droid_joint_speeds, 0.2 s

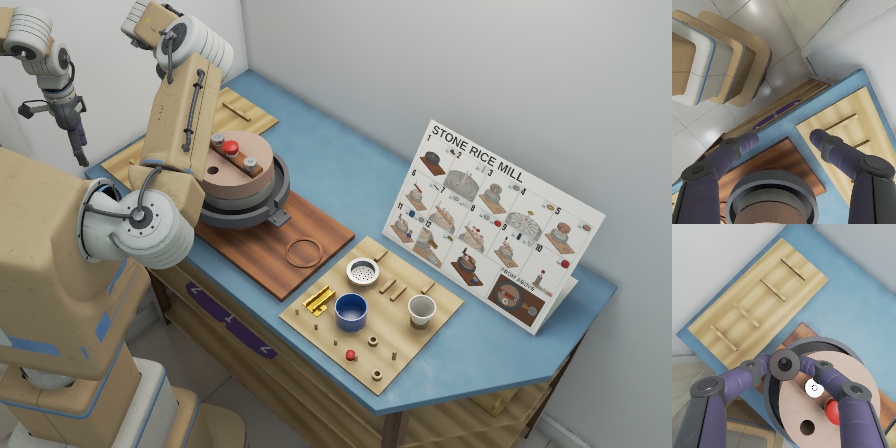R joints 112 1 -123 66 -56 12 -119, 571 -104 299, 40 6 -91, 17 -99 1, 20, tips 0 -18 145, 0 18 146. L joints 108 3 -111 85 -71 20 21, 405 90 253, 0 -1 -100, 88 48 0, 50, tips 0 34 146, 0 -33 147. Torso joints 592. Base. Camera -493 -644 1229, 63 13 -77, 20 -98 0

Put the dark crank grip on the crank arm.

[-0.19, -0.01, -0.06, -0.01, 0.12, -0.15, 0.01, 0.96, 0.000, 0.000, 0.000, 0.000, 0.000, 0.000, 0.00, 0.00, 0.00, 0.00, 0.00, 0.00, 0.00, 0.60, 0.000, 0.000, 0.000, 0.000, 0.000, 0.000, 0.000, 0.000, 0.000, 0.00]
